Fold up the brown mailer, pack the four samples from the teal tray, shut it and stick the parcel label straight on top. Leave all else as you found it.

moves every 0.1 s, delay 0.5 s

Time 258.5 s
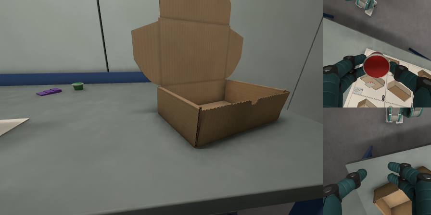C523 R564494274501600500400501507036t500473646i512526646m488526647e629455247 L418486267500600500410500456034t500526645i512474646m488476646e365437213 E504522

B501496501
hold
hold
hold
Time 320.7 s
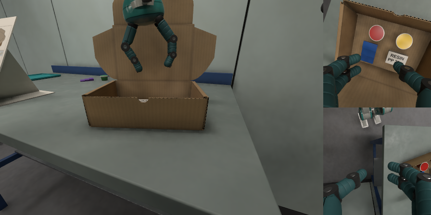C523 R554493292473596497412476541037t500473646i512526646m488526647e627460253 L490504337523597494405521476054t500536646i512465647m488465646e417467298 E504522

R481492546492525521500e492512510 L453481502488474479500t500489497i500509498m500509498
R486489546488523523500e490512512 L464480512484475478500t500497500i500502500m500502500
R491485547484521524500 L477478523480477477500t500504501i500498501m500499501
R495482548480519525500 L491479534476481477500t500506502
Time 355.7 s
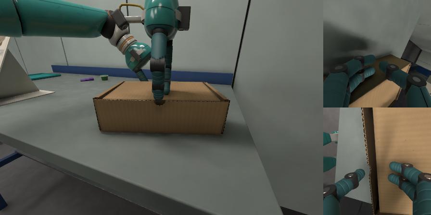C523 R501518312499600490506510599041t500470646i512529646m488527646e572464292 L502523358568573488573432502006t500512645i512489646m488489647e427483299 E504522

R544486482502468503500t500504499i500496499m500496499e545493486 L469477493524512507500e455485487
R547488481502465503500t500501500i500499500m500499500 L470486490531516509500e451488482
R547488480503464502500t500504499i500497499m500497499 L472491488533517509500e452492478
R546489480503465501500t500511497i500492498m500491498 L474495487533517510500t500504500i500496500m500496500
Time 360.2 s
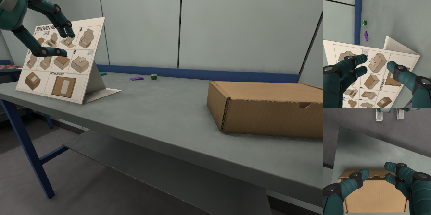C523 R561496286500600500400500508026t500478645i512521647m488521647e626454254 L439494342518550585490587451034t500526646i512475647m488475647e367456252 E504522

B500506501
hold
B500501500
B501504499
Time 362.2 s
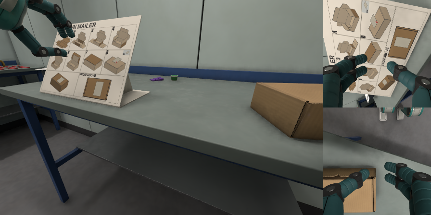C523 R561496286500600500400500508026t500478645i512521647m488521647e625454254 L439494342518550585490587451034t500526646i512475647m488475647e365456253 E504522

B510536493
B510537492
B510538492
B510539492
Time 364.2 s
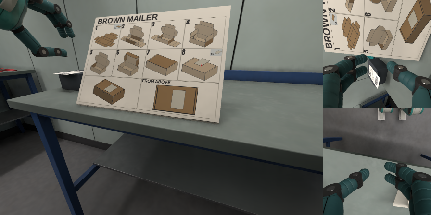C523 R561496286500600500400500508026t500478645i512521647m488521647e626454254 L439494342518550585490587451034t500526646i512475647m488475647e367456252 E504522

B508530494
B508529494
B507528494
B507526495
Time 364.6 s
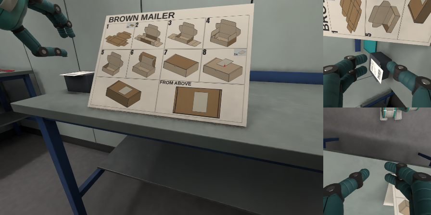C523 R561496286500600500400500508026t500478645i512521647m488521647e625453254 L439494342518550585490587451034t500526646i512475647m488475647e365456253 E504522

B506524495
B506522495
B505520496
B504517497
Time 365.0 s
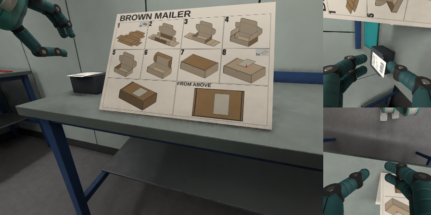C523 R561496286500600500400500508026t500478645i512521647m488521647e625453254 L439494342518550585490587451034t500526646i512475647m488475647e365456253 E504522

B504515497
B504513497
B503511497
B502509498
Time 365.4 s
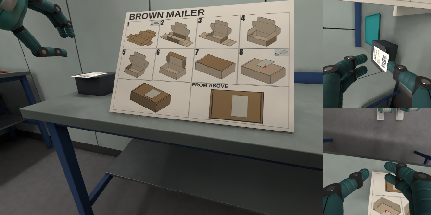C523 R561496286500600500400500508026t500478645i512521647m488521647e626453254 L439494342518550585490587451034t500526646i512475647m488475647e367456252 E504522

B501507499
B501504499
hold
hold
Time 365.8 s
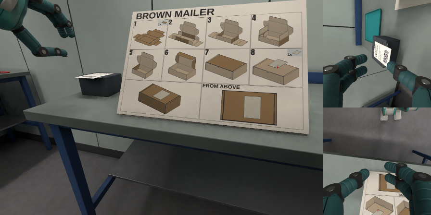C523 R561496286500600500400500508026t500478645i512521647m488521647e626453254 L439494342518550585490587451034t500526646i512475647m488475647e366456252 E504522

hold
hold
hold
hold
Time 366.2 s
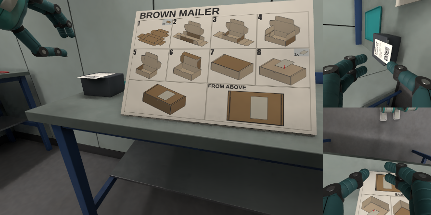C523 R561496286500600500400500508026t500478645i512521647m488521647e626453254 L439494342518550585490587451034t500526646i512475647m488475647e367456252 E504522

hold
L497513508505500499500t500498500i500501500m500501500
L493527516510501498500t500494498i500504499m500505499
L492534519511502497500t500497500i500502500m500502500
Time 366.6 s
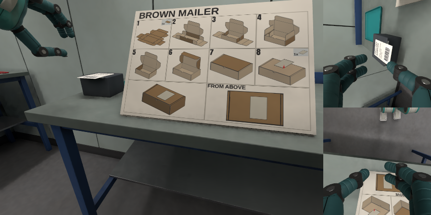C523 R561496286500600500400500508026t500478645i512521647m488521647e626453254 L439494342518550585490587451034t500526646i512475647m488475647e367456252 E504522

L492533518512502497500t500494498i500505499m500505499
L493532518512501497500t500502501i500500501m500499501
L493532518512501497500
L496528516512501498500m500498500e504541502
L499524514511500498500t500501500i500501500m500501500e507540503
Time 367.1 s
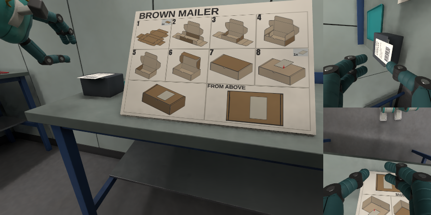C523 R561496286500600500400500508026t500478645i512521647m488521647e626454254 L438501347520542589491591459028t500522645i512477646m488477646e366464253 E504522

L502515515509500498500t500496499i500504499m500504499e508533504
L504506516506500499500t500498500i500502500m500503500
L504502516504500499500t500494499i500505499m500504499
L504501515504500499500t500501500i500501500m500499500
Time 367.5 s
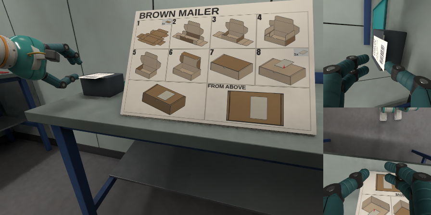C523 R561496286500600500400500508026t500478645i512521647m488521647e626454254 L435514355524525594494597476028t500523645i512478647m488477647e367481254 E504522

L502500509t500501500i500499500m500499500
L501500503t500502501
Li500499500
Lt500496500i500505500m500504500
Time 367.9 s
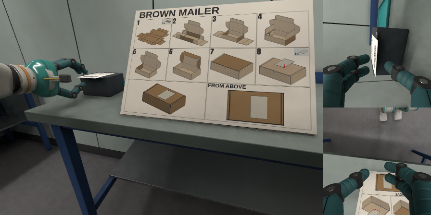C523 R561496286500600500400500508026t500478645i512521647m488521647e626453254 L436519362525513596497599487024t500521645i512480647m488480646e371491256 E504522

Lt500495500i500505500
Lt500495500i500505500m500504500
Lt500495500i500505500m500504500
Lt500495500i500505500m500504500
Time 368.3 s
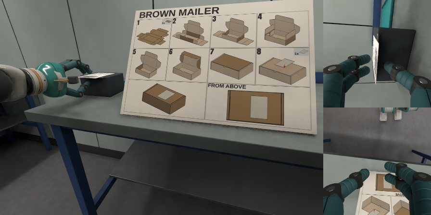C523 R561496286500600500400500508026t500478645i512521647m488521647e626453254 L437519365525510596497599490024t500521646i512480646m488480646e372494257 E504522

Lt500495500i500505500m500504500
Lt500495500i500505500m500504500
Lt500495500i500505500m500504500
Lt500495500i500505500m500504500
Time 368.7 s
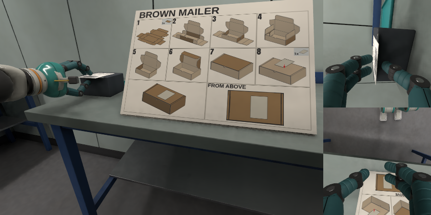C523 R561496286500600500400500508026t500478645i512521647m488521647e626453254 L437519365525510596497599490013t500515645i512486646m488484646e372494257 E504522

Lt500496500i500501500m500504500
Lm500504500
Lt500500499i500500499m500502500
L500500501t500490495i500510496m500506497
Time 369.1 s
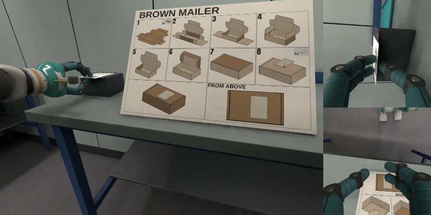C523 R561496286500600500400500508026t500478645i512521647m488521647e626453254 L437519365525510596497599490002t500509645i512491647m488489646e372494257 E504522

Lt500481489i500517492m500513493
Lt500475485i500521490m500519490
hold
Li500521490
hold
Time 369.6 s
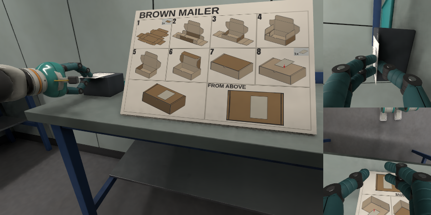C523 R561496286500600500400500508026t500478645i512521647m488521647e626453254 L437519365525510596497599490000t500507645i512492647m488492647e372494257 E504522

hold
L500491501497500501500
L501480502495500502500
L501472502493500502500
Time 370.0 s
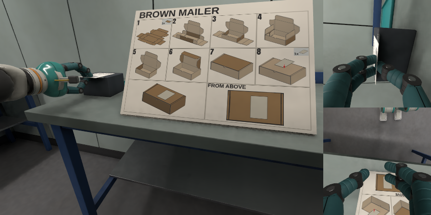C523 R561496286500600500400500508026t500478645i512521647m488521647e626453254 L437519365525510596498599490000t500505645i512493646m488493646e372494258 E504522

L501469500492500502500
L500465496491500502500
L500466491490500502500
L502469482491500502500
L504476472492500502500e496464488
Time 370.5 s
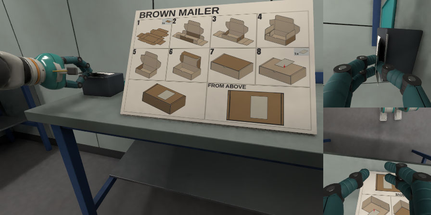C523 R561496286500600500400500508026t500478645i512521647m488521647e626453254 L437512366524517595496599484000t500505645i512494646m488493646e371485260 E504522

L504484466493499502500
L505487463494499502500
L506492462493499501500
L505489465495499501500
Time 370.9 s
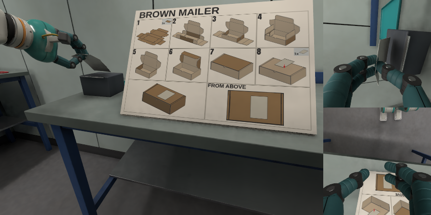C523 R561496286500600500400500508026t500478645i512521647m488521647e626453254 L437498361523530593493595471000t500505645i512494646m488493646e369467259 E504522

L503493478497500501500
Lt500480488i500518491m500517492
Lt500482490i500516492m500515493
Lt500484491i500514493m500513493
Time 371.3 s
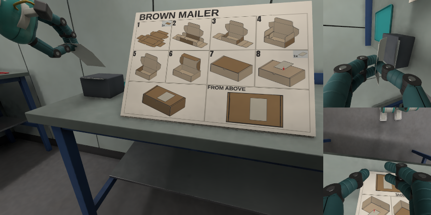C523 R561497286500600499400500508026t500478645i512521647m488521647e626454254 L439494345521540589491592461000t500505645i512494646m488493646e367458252 E504522

hold
hold
B499499501
B498495504
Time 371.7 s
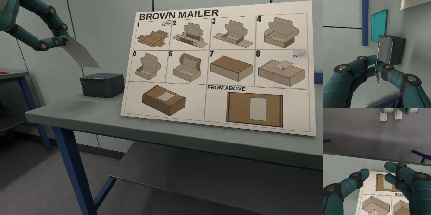C523 R561497286500600500400500508026t500478645i512521647m488521647e626454254 L440492339520542588490591459000t500505645i512494647m488493646e366455249 E504522

B495490509
L502499499 B493484515
B490479519
B488475523
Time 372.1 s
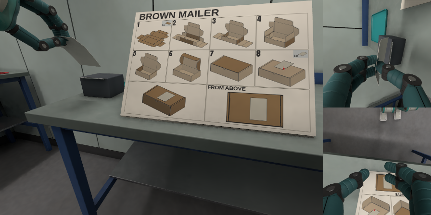C523 R561497286500600500400500508026t500478645i512521647m488521647e626454254 L440492339520542588490591459000t500505645i512494647m488493646e366455249 E504522

B487471527
B486468530
B485466531
B484464533
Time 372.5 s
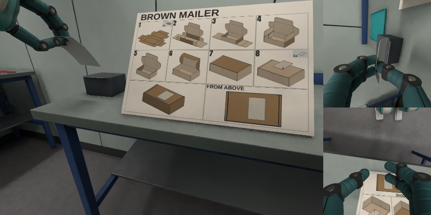C523 R561497286500600500400500508026t500478645i512521647m488521647e626454254 L440492339521542588490591459000t500505645i512494647m488493646e366455249 E504522

B484463534
B484463534
B484464533
B484466532
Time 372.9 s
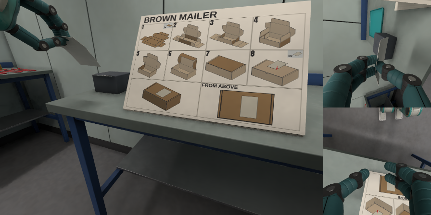C523 R561497286500600499400500508026t500478645i512521647m488521647e626454254 L440492339521542588490591459000t500505645i512494647m488493646e366455249 E504522

B485468530
B487471527
B489475523
Lt500485492 B491480519
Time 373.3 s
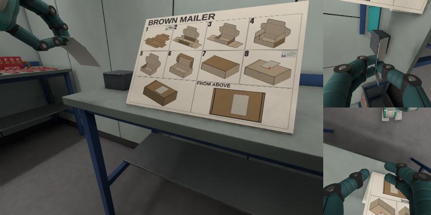C523 R561497286500600500400500508026t500478645i512521647m488521647e626454254 L440492339520542588490591459000t500505645i512494647m488493646e366455249 E504522

B493485514
B495489510
B497494505
hold
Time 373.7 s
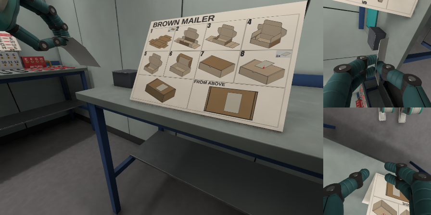C523 R561497286500600500400500508026t500478645i512521647m488521647e626454254 L440492339520542588490591459000t500505645i512494647m488493646e366455249 E504522

B499498500
B498495500
B496491500
B495488499
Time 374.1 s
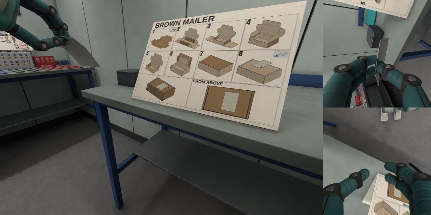C523 R561497286500600500400500508026t500478645i512521647m488521647e626454254 L440492339520542588490591459000t500505645i512494647m488493646e366455249 E504522

B494485499
B492483500
B491481500
B491478499
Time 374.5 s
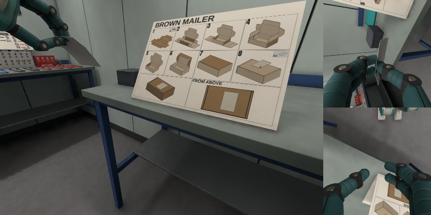C523 R561497286500600500400500508026t500478645i512521647m488521647e626454254 L440492339521542588490591459000t500505645i512494647m488493646e365455249 E504522

B490476499
B489473499
B488471499
B487470499
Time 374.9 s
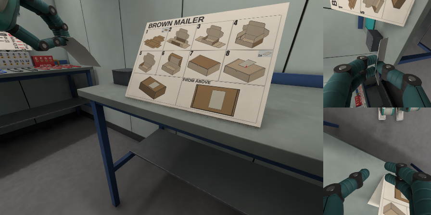C523 R561497286500600500400500508026t500478645i512521647m488521647e626454254 L440492339520542588490591459000t500505645i512494647m488493646e366455249 E504522

B486468499
B485466499
B485465499
B484464499
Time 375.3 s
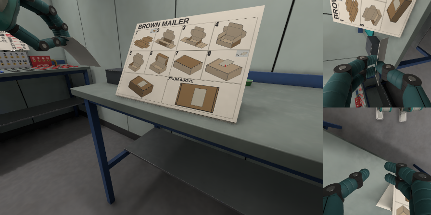C523 R561497286500600500400500508026t500478645i512521647m488521647e626454254 L440492339520542588490591459000t500505645i512494647m488493646e366455249 E504522

B484462499
B484461499
B483461499
B483461499
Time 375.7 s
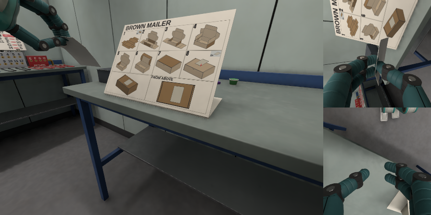C523 R561497286500600500400500508026t500478645i512521647m488521647e626454254 L440492339520542588490591459000t500505645i512494647m488493646e366455249 E504522

B483461499
B483460499
B483460499
B483461498
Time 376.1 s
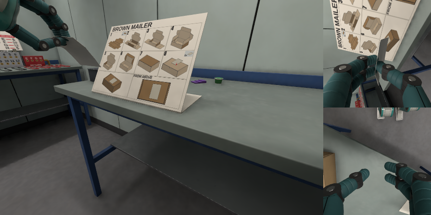C523 R561497286500600500400500508026t500478645i512521647m488521647e626454254 L440492339520542588490591459000t500505645i512494647m488493646e366455249 E504522

B483461498
B484462499
B484463499
B484464499
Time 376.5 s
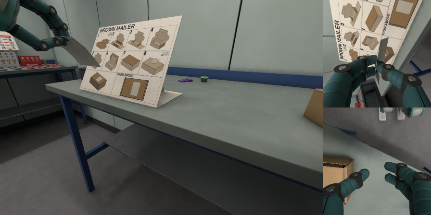C523 R561497286500600500400500508026t500478645i512521647m488521647e626454254 L440492339520542588490591459000t500505645i512494647m488493646e366455249 E504522

B485465499
B486467499
B487469499
B488471499
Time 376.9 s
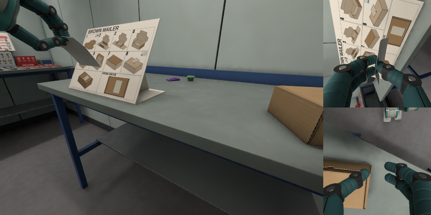C523 R561497286500600500400500508026t500478645i512521647m488521647e626454254 L440492339520542588490591459000t500505645i512494647m488493646e366455249 E504522

B488473499
B489475499
B490477499
B491479500
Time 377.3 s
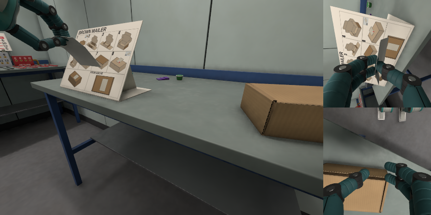C523 R561497286500600500400500508026t500478645i512521647m488521647e626454254 L440492339520542588490591459000t500505645i512494647m488493646e366455249 E504522

B492482500
B494485500
B495487499
B496490499
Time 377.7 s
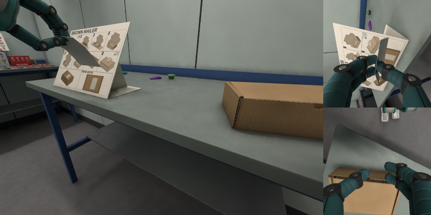C523 R561497286500600500400500508026t500478645i512521647m488521647e626454254 L440492339520542588490591459000t500505645i512494647m488493646e366455249 E504522

B497493500
B498496500
B499498499
B500495496
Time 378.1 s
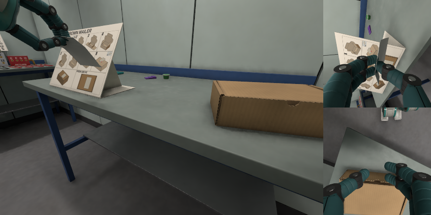C523 R561497286500600500400500508026t500478645i512521647m488521647e626454254 L440492339520542588490591459000t500505645i512494647m488493646e366455249 E504522

Lt500486493i500515492m500515493 B501489490
B502481483
B503475476
B503470472
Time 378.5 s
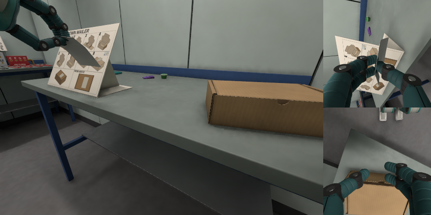C523 R561497286500600500400500508026t500478645i512521647m488521647e626454254 L440492339520542588490591459000t500505645i512494647m488493646e366455249 E504522

B503468470
B503467469
B503468470
B502471473
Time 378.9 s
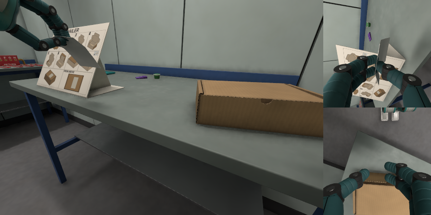C523 R561497286500600500400500508026t500478645i512521647m488521647e626454254 L440492339521542588490591459000t500505645i512494646m488493646e366455249 E504522

B502476477
B502482483
B501490490
hold
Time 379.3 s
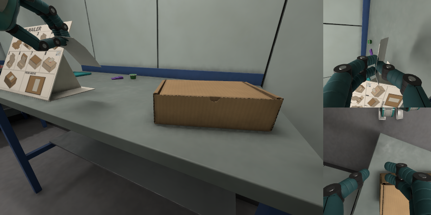C523 R561497286500600500400500508026t500478645i512521647m488521647e624454255 L440492339520542588490591459000t500505645i512494646m488493646e364455247 E504522

hold
hold
hold
hold
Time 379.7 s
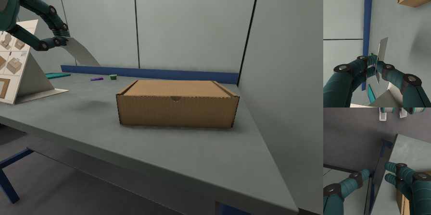C523 R561497286499600500400499508026t500478645i512521647m488521647e626454254 L440492339520542588490591459000t500505645i512494646m488493646e365455249 E504522

R495502518499500502500 L521501498500498500500
R488504536498500504500 L541501495500497500500
R487506544498500505500 L550502495500497500500t500484492i500515492m500516492
R488505544499500505500 L550501495501496500500t500485493i500514493m500515493e535530556
